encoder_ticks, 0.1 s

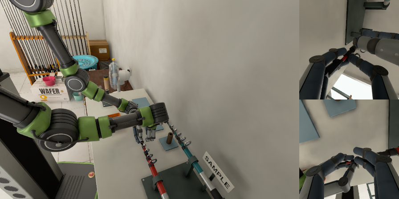R joints -23 27 65 39 -86 101, 561 61 120, -4 -1 -100, 21 -98 1, 19, tips 0 -19 146, 12 17 146, -12 18 146. L joints 7 8 52 109 -88 59, 521 48 92, 29 -86 -41, 15 -39 91, 0, tips 0 6 141, 12 -14 147, -12 -6 144. Torso joints 707. Base. Camera 513 -446 747, 5 79 -61, 100 0 9
1785,2351,2790,2495,1072,3199,19,0,-19,146,12,17,146,-12,18,146,2130,2140,2642,3292,1049,2722,0,0,6,141,12,-14,147,-12,-6,144,707,0,0,2048

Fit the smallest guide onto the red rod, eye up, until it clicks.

1789,2360,2809,2494,1048,3214,19,0,-19,146,12,17,146,-12,17,146,2136,2137,2644,3285,1043,2722,1,0,10,144,12,-10,146,-12,-9,145,707,0,0,2048
